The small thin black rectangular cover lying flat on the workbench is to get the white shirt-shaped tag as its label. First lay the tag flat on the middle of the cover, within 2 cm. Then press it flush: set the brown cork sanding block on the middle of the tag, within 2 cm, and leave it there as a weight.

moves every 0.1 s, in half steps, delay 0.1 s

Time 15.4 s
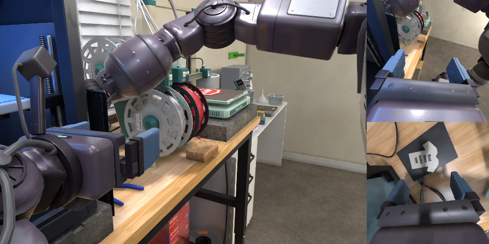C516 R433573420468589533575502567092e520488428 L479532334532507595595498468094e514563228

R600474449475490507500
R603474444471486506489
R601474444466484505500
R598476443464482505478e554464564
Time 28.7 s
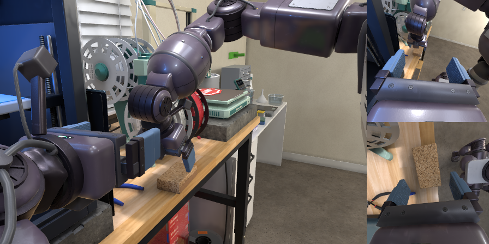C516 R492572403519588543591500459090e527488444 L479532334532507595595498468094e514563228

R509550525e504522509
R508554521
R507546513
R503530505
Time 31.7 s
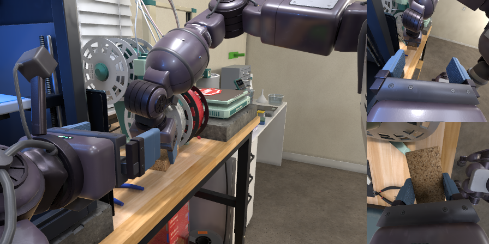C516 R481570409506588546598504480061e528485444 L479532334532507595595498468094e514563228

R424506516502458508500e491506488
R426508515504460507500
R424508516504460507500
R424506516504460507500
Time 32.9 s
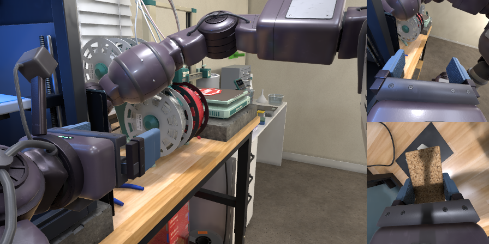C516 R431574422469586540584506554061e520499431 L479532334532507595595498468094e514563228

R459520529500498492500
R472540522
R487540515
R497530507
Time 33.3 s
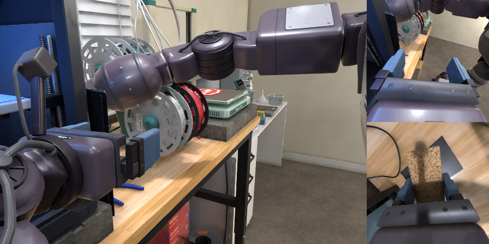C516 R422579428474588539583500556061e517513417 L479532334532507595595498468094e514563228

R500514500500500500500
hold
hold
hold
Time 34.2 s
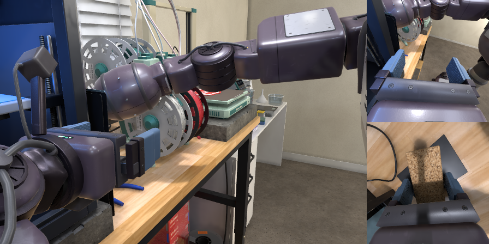C516 R422582428474588539583500556086e517515415 L479532334532507595595498468094e514563228

hold
hold
R502492498
R503482495
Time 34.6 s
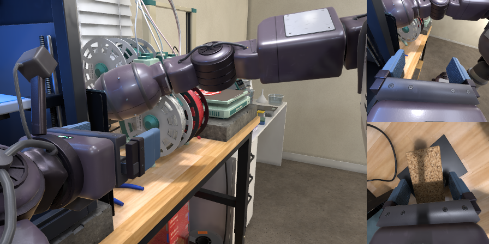C516 R422582428474588539583500556086e517515415 L479532334532507595595498468094e514563228

R509462486
R519446476
R536440466e512416559
R555450462e518414559
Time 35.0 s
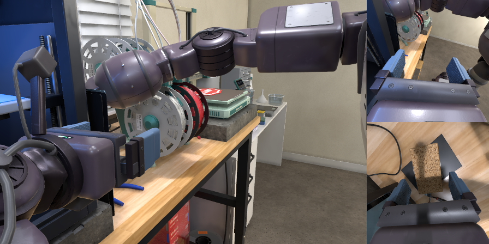C516 R425574425473588539583500556086e517507422 L479532334532507595595498468094e514563228

R574460464500496498500
R588468470500490498500
R598476478500486498500
R600480481500486500500e542436563
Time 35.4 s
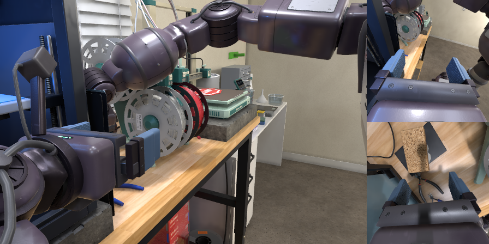C516 R440566418472588538580500559086e522490435 L479532334532507595595498468094e514563228

R587482486500486500500
R567486488500490498500
R540492494500494498500
hold
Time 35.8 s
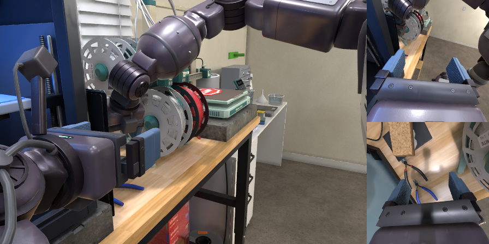C516 R456562415468588535575500566086e530480446 L479532334532507595595498468094e514563228

R502502500
R500502500
hold
hold
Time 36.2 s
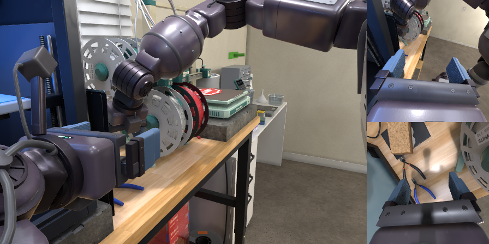C516 R457562415468588535575500566086e531479447 L479532334532507595595498468094e514563228

hold
hold
hold
hold
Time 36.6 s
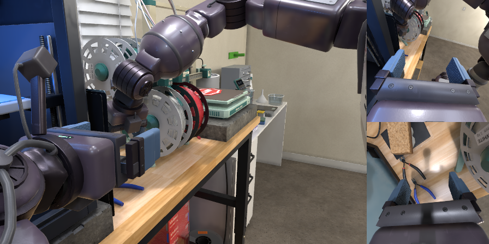C516 R457562415468588535575500566086e531479447 L479532334532507595595498468094e514563228

hold
hold
hold
hold
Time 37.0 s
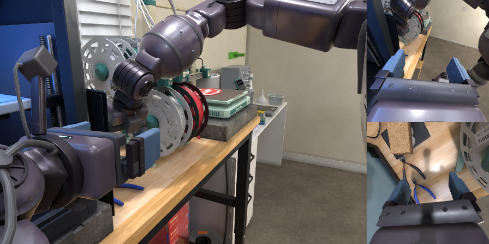C516 R457562415468588535575500566086e531479447 L479532334532507595595498468094e514563228

done
